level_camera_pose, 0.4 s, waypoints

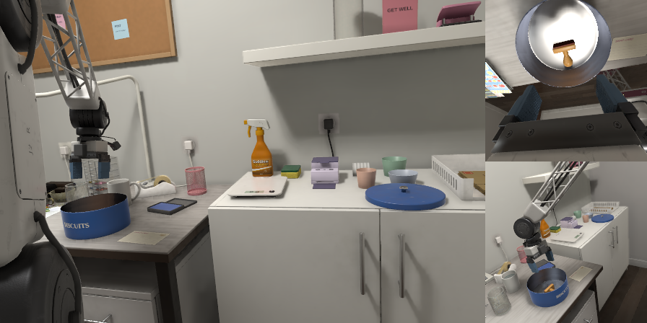R -491 202 1034, -7 98 -19, 95 0 -31, 94. Camera 375, -2 19 98, 100 8 0
R377550509493598481595500469094

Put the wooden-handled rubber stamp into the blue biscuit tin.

R377544509493598480595500469094
